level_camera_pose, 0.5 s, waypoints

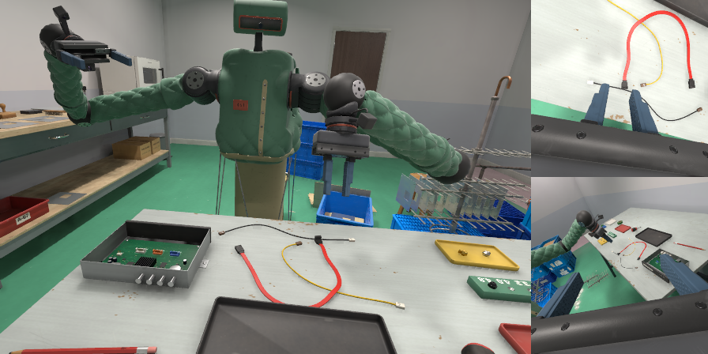R -406 -30 728, 84 25 -48, -52 13 -84, 110. L 163 207 525, -4 93 -37, -100 -6 -3, 30. Camera 331, 2 33 94, 100 -5 0
R398493432584525452448513416110 L541552381496593463400494497030

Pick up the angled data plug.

L534572379504598479402500481030
